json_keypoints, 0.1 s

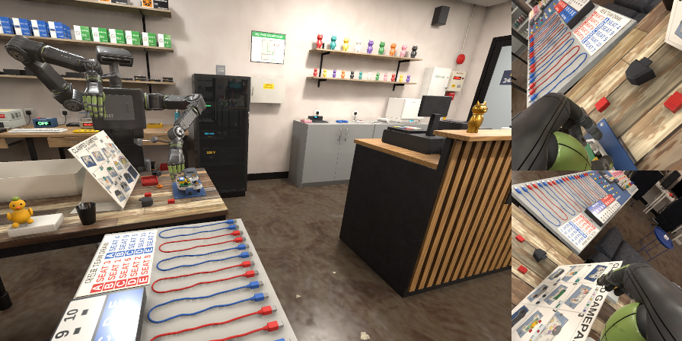R 424 -44 1107, 0 0 -100, 100 0 0, 96, tips 15 -12 123, 21 106 124, 4 106 125, -13 107 122, -28 104 102. L 599 237 820, -1 0 -100, -98 20 1, 11, tips 16 -28 124, 16 -66 125, 6 -43 74, -10 -40 66, -21 -39 59. Base. Camera 1747 137 1244, -86 40 -32, 41 91 4
{"right": {"points": [424.2, -44.3, 1226.8, 366.1, -44.4, 1106.9, 482.1, -44.5, 1106.8], "thumb": [15.0, -12.0, 123.1], "index": [21.1, 105.6, 124.2], "middle": [4.0, 106.3, 125.3], "ring": [-12.5, 106.7, 121.6], "little": [-28.1, 104.4, 102.2]}, "left": {"points": [599.5, 236.5, 939.8, 583.6, 240.0, 819.9, 614.2, 233.6, 819.7], "thumb": [15.6, -28.2, 123.8], "index": [15.6, -65.7, 125.1], "middle": [6.2, -43.2, 74.0], "ring": [-9.7, -40.1, 66.0], "little": [-21.1, -38.8, 59.4]}, "base": [0.0, 0.0, 0.000]}

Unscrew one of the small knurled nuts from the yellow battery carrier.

{"right": {"points": [424.2, -43.9, 1226.5, 366.1, -44.0, 1106.5, 482.1, -44.0, 1106.4]}, "left": {"points": [599.7, 279.4, 949.3, 584.2, 284.5, 829.6, 612.3, 276.3, 829.1], "thumb": [14.6, -29.1, 123.8], "index": [14.6, -64.6, 125.1], "middle": [6.1, -43.2, 74.6], "ring": [-9.8, -40.2, 66.2], "little": [-20.9, -38.9, 58.6]}}
